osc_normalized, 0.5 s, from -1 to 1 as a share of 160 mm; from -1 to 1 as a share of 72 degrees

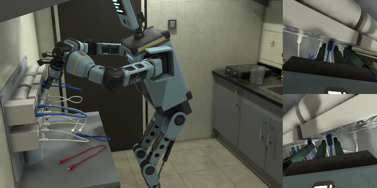R 646 105 1096, 48 30 -83, 0 -94 -34, 25. L 645 191 1100, 43 -31 -85, 0 -94 35, 26. Base. Camera 522 1756 1532, -23 -92 -31, -97 25 -1

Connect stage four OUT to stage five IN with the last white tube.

[-0.189, -0.046, 0.131, 0.001, 0.009, 0.000, 0.54, -0.212, 0.071, 0.177, -0.019, 0.055, 0.035, 0.53, 0.000, 0.000, 0.000]
